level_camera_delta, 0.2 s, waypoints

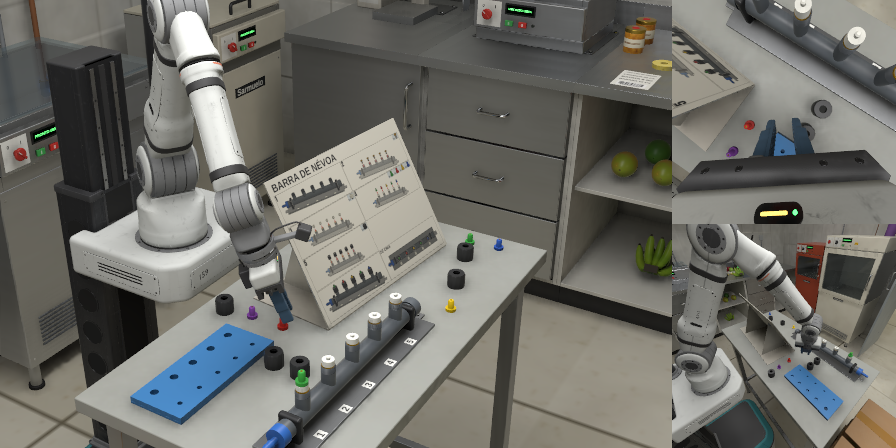R -94 896 1404, 32 95 7, 10 5 -99, 23. Camera 987, 0 46 89, 100 1 0

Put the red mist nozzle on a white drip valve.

R492516549498488493500
